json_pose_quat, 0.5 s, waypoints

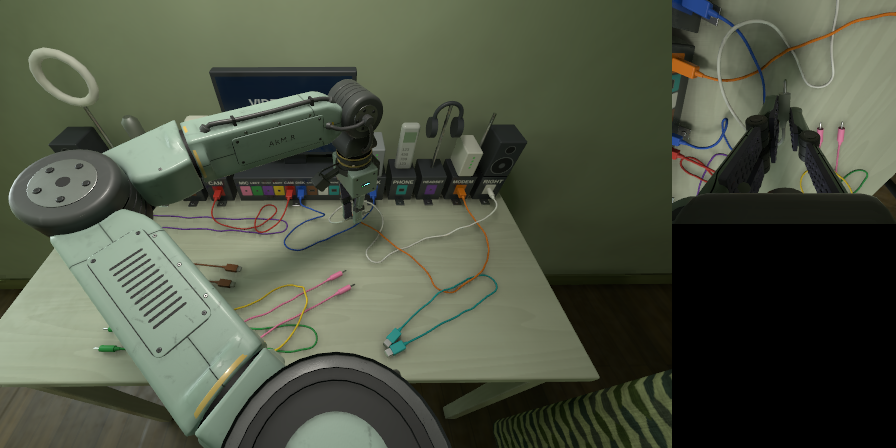R 663 -41 110, 2 -6 -100, -90 -44 1, 11. Base. Head 0 50. Camera 233 0 579, 65 0 -76, 0 -100 0
{"arm": {"position": [0.663, -0.041, 0.110], "rotation": [0.019, 0.847, -0.530, 0.023], "gripper": 0.011}, "base": [0.000, 0.000, 0.000], "head": [0.002, 0.868]}

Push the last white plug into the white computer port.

{"arm": {"position": [0.715, 0.005, 0.096], "rotation": [0.005, 0.991, -0.130, 0.035], "gripper": 0.008}}
